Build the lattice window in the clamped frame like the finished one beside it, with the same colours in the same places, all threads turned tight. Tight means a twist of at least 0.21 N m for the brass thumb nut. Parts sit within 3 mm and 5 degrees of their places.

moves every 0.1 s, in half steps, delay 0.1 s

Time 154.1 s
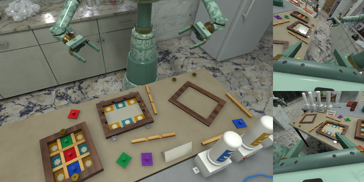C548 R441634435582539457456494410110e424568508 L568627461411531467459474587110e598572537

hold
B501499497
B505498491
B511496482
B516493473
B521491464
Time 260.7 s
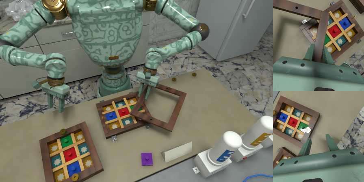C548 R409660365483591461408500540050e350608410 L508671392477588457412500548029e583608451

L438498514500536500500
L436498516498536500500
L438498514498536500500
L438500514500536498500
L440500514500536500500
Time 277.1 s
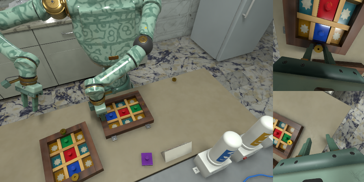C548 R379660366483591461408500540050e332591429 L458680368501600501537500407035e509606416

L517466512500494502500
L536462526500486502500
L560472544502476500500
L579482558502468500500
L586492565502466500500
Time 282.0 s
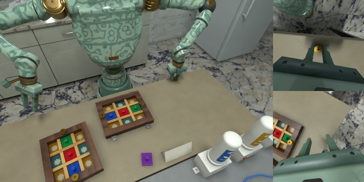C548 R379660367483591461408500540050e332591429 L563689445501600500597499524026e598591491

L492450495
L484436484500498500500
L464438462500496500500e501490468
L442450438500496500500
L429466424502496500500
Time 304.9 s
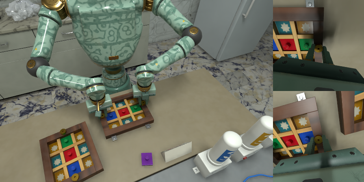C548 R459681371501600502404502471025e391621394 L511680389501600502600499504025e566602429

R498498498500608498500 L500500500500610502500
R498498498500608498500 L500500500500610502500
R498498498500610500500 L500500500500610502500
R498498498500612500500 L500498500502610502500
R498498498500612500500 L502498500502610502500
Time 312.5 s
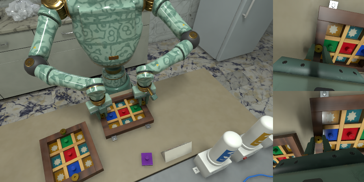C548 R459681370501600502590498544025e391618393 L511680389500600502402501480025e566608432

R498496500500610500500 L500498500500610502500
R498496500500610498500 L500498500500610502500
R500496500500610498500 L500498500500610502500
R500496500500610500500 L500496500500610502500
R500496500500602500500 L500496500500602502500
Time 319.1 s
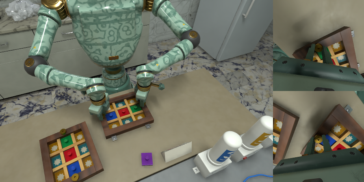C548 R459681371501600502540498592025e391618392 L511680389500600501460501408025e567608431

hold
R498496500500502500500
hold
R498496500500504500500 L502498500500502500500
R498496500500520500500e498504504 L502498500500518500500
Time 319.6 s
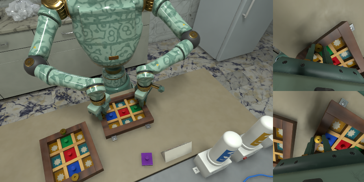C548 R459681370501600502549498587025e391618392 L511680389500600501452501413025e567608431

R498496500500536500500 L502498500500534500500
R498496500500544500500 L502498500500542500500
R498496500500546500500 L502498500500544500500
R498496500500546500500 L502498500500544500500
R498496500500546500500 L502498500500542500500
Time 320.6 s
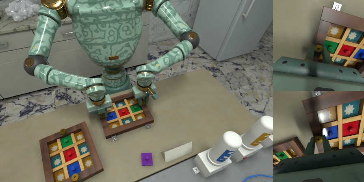C548 R459681370501600502594498533025e391618392 L511680389500600502406501465025e566609432

R498496500500544500500 L502498500500542502500
R500498502500486500500 L500498502500486500500
hold
hold
hold
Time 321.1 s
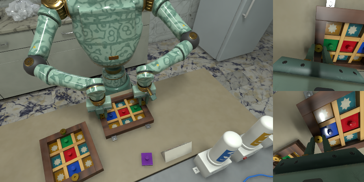C548 R459681370501600502598498521025e391617392 L511680389500600502403500476025e567610432

hold
R500498502500514500500 L500498500500528500500
R500498502500528500500 L500498500500550500500
R500498502500524500500 L500498500500538500500
hold
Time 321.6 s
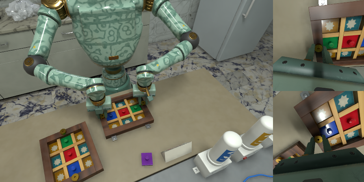C548 R459681370501600502599499511025e391617392 L511680389500600502400500498025e566610432

hold
hold
L500498502500526500500
L500498502500550500500
L500498502500538500500
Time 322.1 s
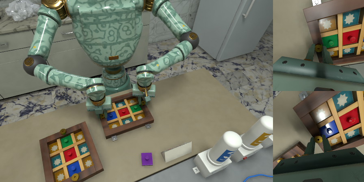C548 R459681370501600502600499509025e391617392 L511680389501600502401500513025e566610432

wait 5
L498498502
hold
R500498500500502500500
hold
hold
L498498502500528500500
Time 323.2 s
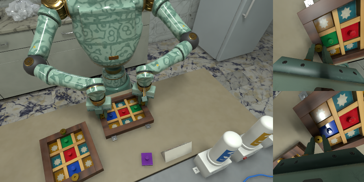C548 R459681370501600502600499509025e391617392 L511680389501600502403500524025e566611433

L498498502500550500500
L498498502500538500500
hold
hold
L498498502500528502500
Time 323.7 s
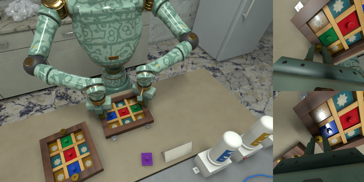C548 R459681370501600502600499509025e391617392 L511680389501600502412500547025e566611433

L498498502500550502500
L498498502500538502500
hold
hold
hold
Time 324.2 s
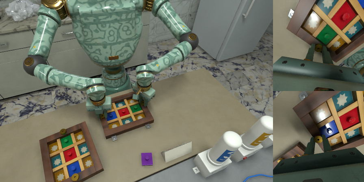C548 R459681370501600502600499508025e391617392 L511680389501600501426500567025e566611433

L498498502500514500500
L498498502502530502500
L498498502502534502500
L498498502500534502500
L498498504500536502500
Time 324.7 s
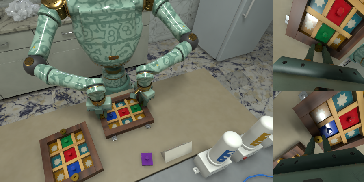C548 R459681370501600502600499508025e391617392 L511680389501600501441499581025e566612433

L498498504502536500500
L498498504502534500500
L498498504502532502500
L498498504502520502500
hold
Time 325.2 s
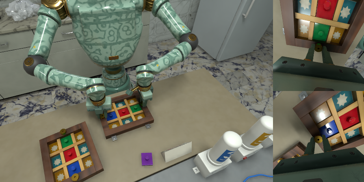C548 R459681370501600502600499508025e391617392 L511680389501600501469499595025e566612433

hold
L500498502500500500500
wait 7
L500498502500494500511
L498498502500460500500
L498498502500422500500
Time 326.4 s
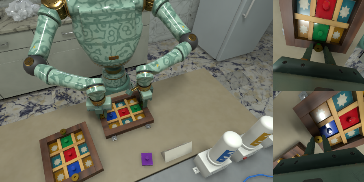C548 R459681370501600502600499508025e391617392 L511680389501600501465499594036e566612433

L500498502500404500500
L500498502500402500500
L500500500500404498500
L500500500500402498500
L500500500498402498500
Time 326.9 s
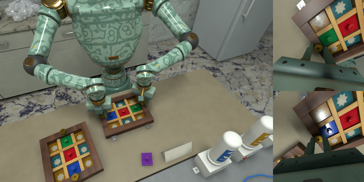C548 R459681370501600502600499508025e391617392 L510680390501600502405500532036e566611433

L500498502498402500500
L500498502500402500500
L500500500500412500464
L500500500500462498500
L500498502500516500500
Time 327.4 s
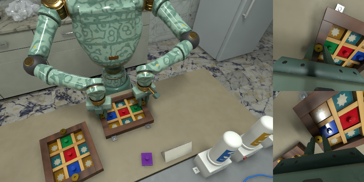C548 R459681370501600502600499508025e391617392 L511680390500600501413501451026e567609432

L500498502500540500500
L500498500500544500500
L500498500500546500500
L500498500500546500500
L498498500500544500500
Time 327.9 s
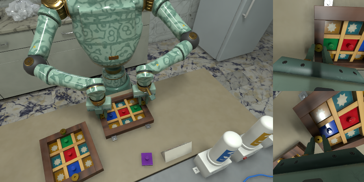C548 R459681370501600502600499508025e391617392 L511680390501600501401501486025e566610432

L498498500500544500500
L498498500500544500500
L498498500502544500500
L498498500502544502500
L498498500500544502500
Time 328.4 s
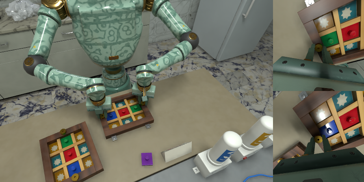C548 R459681370501600502600499508025e391617392 L511680390501600502404501527025e566611433

L498498500500544502500
L498498500500544502500
L496498502500544502500
L496498502500544502500
L496498502500544502500
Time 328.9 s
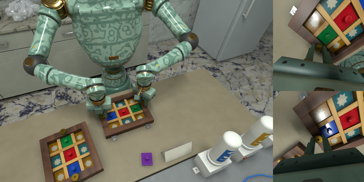C548 R459681370501600502600499508025e391617392 L511680390501600501423500564025e566611433

L496498502500544502500
L496498502502546502500
L496498502502544502500
L496498502502544502500
L496498502502542502500
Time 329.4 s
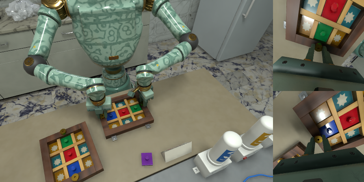C548 R459681370501600502600499508025e391617392 L511680389502600501455500590025e566612433

L496498502502526502500
hold
hold
L500498500500500500500
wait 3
L498498502500458502511
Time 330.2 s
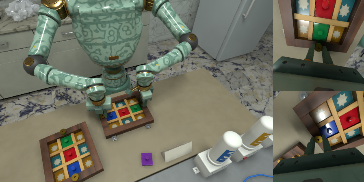C548 R459681370501600502600499508025e391617392 L511680389502600501471499596025e566612433

L496498502500418502500
L496498502500404500500
L498500502500402500500
L500500502500402500500
L500500502500402498500
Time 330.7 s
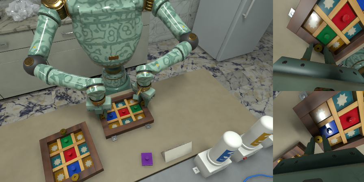C548 R459681370501600502600499508025e391617392 L510680389500600501418499557036e566611433

L500500502500402498500
L500498500500402498500
L500498500500402498500
L500498500498412500464
L500500502500462500500
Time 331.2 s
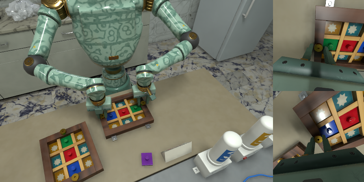C548 R459681370501600502600499508025e391617392 L510680389501600502405501469036e566610432

L500500502500514500500
L500500502500540500500
L500500502500546500500
L500500502500546500500
L500500502500546500500
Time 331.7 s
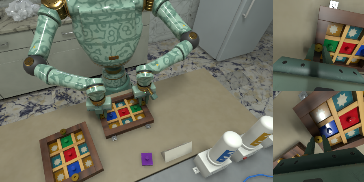C548 R459681370501600502600499508025e391617392 L511680390501600501404501473025e566610432

L498500502500544500500
L498500502502544500500
L498500502502544500500
L498500502500544502500
L498500502500544502500
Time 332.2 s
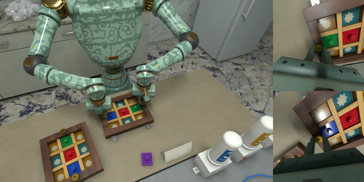C548 R459681370501600502600499508025e391617392 L511680390501600502401501515025e566610432

L498500502500544502500
L498500502502544502500
L498500502502546502500
L498500502502544502500
L498500502500544502500
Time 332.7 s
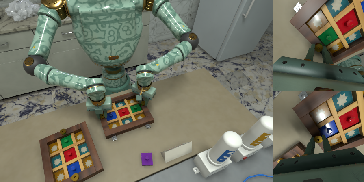C548 R459681370501600502600499508025e391617392 L511680390501600501416500554025e566611433

L496500502500544502500
L496500502502544502500
L496500502502544502500
L496500502502544502500
L496500502502544502500
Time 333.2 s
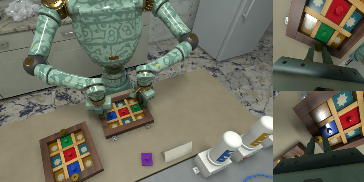C548 R459681370501600502600499508025e391617392 L511680389501600501445500583025e566612433

L496500502502542502500
L496500502502526502500
hold
R500500500500500500500 L500498500500496500500
hold
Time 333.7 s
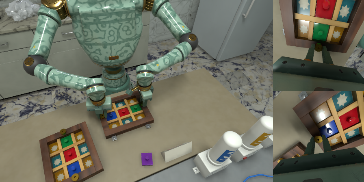C548 R459681370501600502600499508025e391617392 L511680389501600501469499595025e566613434

hold
hold
hold
L500498500500458500511
L500498500498416500500
L500500500498402498500
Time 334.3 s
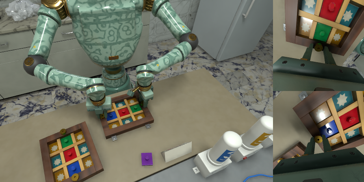C548 R459681370501600502600499508025e391617392 L511680389501600501449499586036e566612433

L500500502500404498500
L500500502500402500500
L500500500498400500500
L500500500498402500500
L500498500498404500500
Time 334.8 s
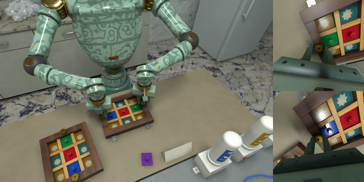C548 R459681370501600502600499508025e391617392 L511680389501600501401501511036e566611433

L500498500500404500500
L500498500500412500464
L498500502500462500500
L500500502500516500500
L502500502500540500500
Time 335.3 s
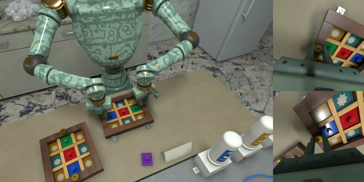C548 R459681370501600502600499508025e391617392 L511680389501600501412501452026e567609432

L502500502500544498500
L502500502500546498500
L500500500500500500500
hold
hold
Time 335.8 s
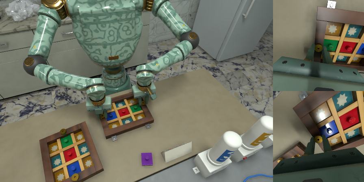C548 R459681370501600502600499509025e391617392 L511680389501600501404501471025e566610432

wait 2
L500500500500504500500
L500500500500526500500
L500500500500548500500
L500500500500538500500
L500500500500516500500
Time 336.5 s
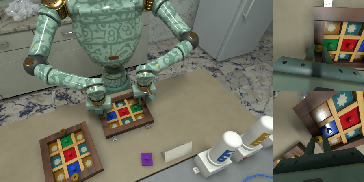C548 R459681370501600502600499509025e391617392 L511680389501600501401501487025e566610433

hold
hold
R500500500500500500510 L500500502500504500510
hold
hold
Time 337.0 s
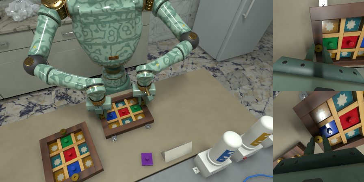C548 R459681370501600502600499509035e391617392 L511680389501600501400501493035e566610433

R500498502 L500498500
R500492502 L500492500
R500484502 L500484500
R500470502500500500515 L500470502500500500515
R500452502 L500454502
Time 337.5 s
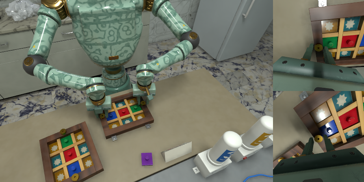C548 R459680370501600502600499509035e391616392 L511679389501600501400501494035e567610432

R498434504 L503438506
R491422507 L509424513
R476424518 L515428528
R459440530 L528446545
R450466535 L533470554
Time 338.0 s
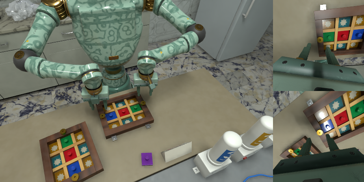C548 R456662372501600502600499509050e386606388 L513662392501600500400501494050e572599433

R450486533 L531488551
R459496526 L524498541
R474502517 L515500526
R485502511 L509500515
hold
